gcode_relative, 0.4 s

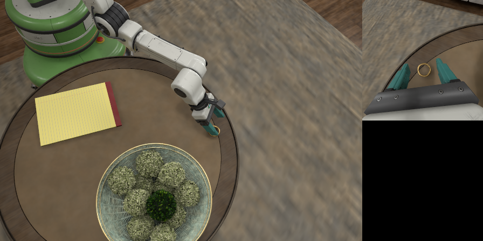R 899 232 75, 50 34 -79, 56 -83 0, 68. Camera 1151 -182 980, -33 31 -89, 58 81 7

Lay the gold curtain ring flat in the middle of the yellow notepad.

G91 G1 X-0.7 Y-0.2 Z-3.6
